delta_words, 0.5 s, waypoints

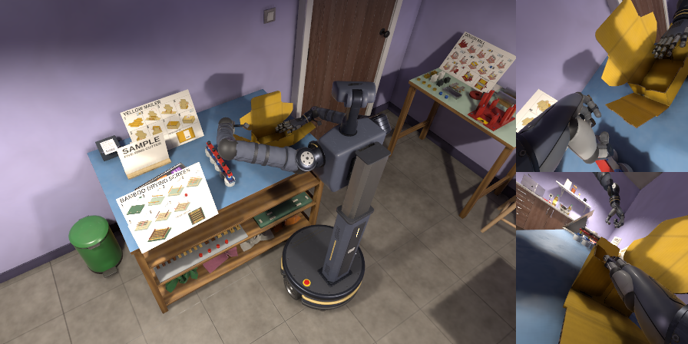R 195 1561 1724, -43 85 -30, -80 -51 -32, 28, tips 51 105 75, 27 143 97, 4 154 102, -18 145 97, -40 124 84. L -145 1380 1530, 0 100 9, 0 9 -100, 17, tips 17 -24 106, 17 -69 108, 6 -44 74, -10 -40 66, -21 -39 60. Base. Camera 2397, 0 74 67, 100 0 0

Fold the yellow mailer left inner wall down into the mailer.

R right 4 down 17 near 3 tipnear 2 tipright 3 open 1t498500500i500501500m500500500r500500500l500492507 L left 1 down 2 away 3 tipaway 0 open 22t502518517i501478517m498488533r499498527l501502514
